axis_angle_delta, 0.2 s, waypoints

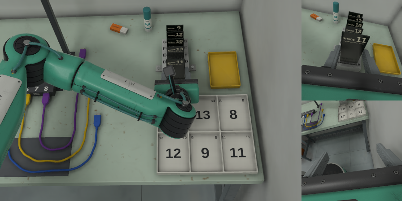R 587 -45 315, -8 83 -55, 99 3 -10, 110. L 467 720 110, 1 90 -43, 100 0 1, 50. Camera 450 145 960, -5 50 -87, 100 1 -6

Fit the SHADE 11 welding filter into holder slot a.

right position: 0.0 0.0 0.0; rotation: 0.73 -0.67 -0.12 0.1
left position: 0.1 0.0 -0.7; gripper: 4.1
